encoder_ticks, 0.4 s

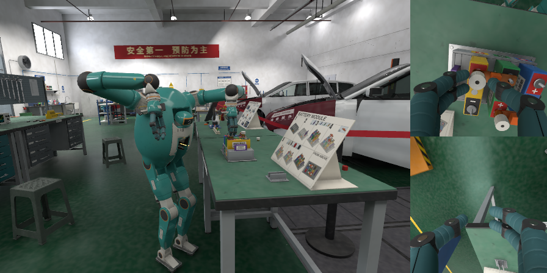R joints 72 113 -54 122 94 -77 -87, 395 -449 205, 28 -16 -95, -46 84 -28, 31, tips 0 -25 146, 12 24 147, -12 24 147. L joints 102 39 -73 90 -83 91 -151, 472 29 150, -1 -1 -100, -73 69 0, 27, tips 0 22 146, 12 -22 147, -12 -21 146. Torso joints 470. Base. Camera 1101 -1073 378, -58 79 -19, 81 59 -3
2866,3328,1437,3435,3115,1171,1062,31,0,-25,146,12,24,147,-12,24,147,3209,2496,1223,3070,1103,3088,328,27,0,22,146,12,-22,147,-12,-21,146,470,0,0,2048

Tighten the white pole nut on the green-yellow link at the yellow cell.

2866,3329,1438,3435,3115,1171,1062,31,0,-25,146,12,24,147,-12,24,147,3224,2492,1204,3064,1115,3079,940,28,0,22,146,12,-22,147,-12,-22,146,470,0,0,2048
